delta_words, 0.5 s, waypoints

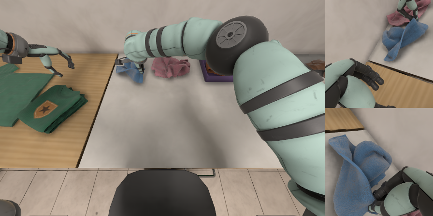R -109 376 457, 0 100 0, -12 0 99, 0, tips 11 33 105, 19 40 105, 4 41 105. L -384 288 354, 1 100 0, -41 1 -91, 40, tips 13 -13 104, 18 -65 105, 3 -65 105. Base. Head 0 45. Camera 1264, 0 85 52, 100 0 0

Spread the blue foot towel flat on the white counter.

R left 1 up 23 near 51 tipaway 3 cw 3t508540473i495473483m501485491 L right 0 open 1t500500500i500500500m500500500 B500500500 E500500
